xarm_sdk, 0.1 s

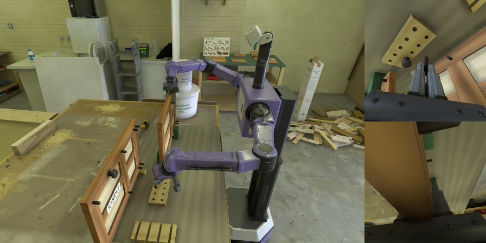R 554 11 284, 0 38 -93, -100 0 0, 28. L 543 523 143, 45 -26 -85, 81 51 28, 9. Base. Camera 363 1205 866, 9 -86 -51, -100 -10 0
right.set_servo_cartesian([554.1, 10.6, 283.6, -179.9, 22.1, -90.2])
right.set_gripper_position(257)
left.set_servo_cartesian([543.4, 522.5, 142.8, 162.1, 26.2, 114.2])
left.set_gripper_position(79)
base.move(0.0, 0.0, 0.0)

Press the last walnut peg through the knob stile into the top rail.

right.set_servo_cartesian([556.5, 11.8, 270.7, -180.3, 22.9, -90.0])
right.set_gripper_position(165)
left.set_servo_cartesian([535.7, 506.7, 164.3, 153.1, 21.6, 103.5])
left.set_gripper_position(0)
base.move(0.1, 0.0, 0.0)
